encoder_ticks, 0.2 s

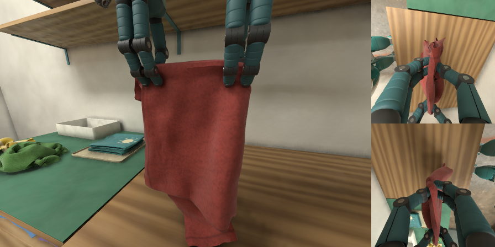R joints 116 39 -73 101 104 -92 -94, 399 14 310, 14 0 -99, -99 -3 -14, 0, tips 0 -8 144, 12 8 147, -12 9 147. L joints 99 64 -58 117 -78 101 80, 396 148 312, 14 0 -99, 99 3 14, 3, tips 0 11 145, 12 -9 147, -12 -9 147. Torso joints 480. Base. Head 18 14. Camera 197 28 285, 92 29 -24, 30 -95 0
3365,2492,1217,3197,3229,1004,977,0,0,-8,144,12,8,147,-12,9,147,3175,2771,1392,3383,1163,3192,2953,3,0,11,145,12,-9,147,-12,-9,147,480,0,0,2048,2247,2209

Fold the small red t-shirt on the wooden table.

3376,2489,1215,3170,3206,998,961,0,0,16,130,12,-15,135,-12,-12,135,3185,2763,1391,3350,1138,3196,2926,0,0,-15,130,12,14,135,-12,15,135,480,0,0,2048,2247,2209
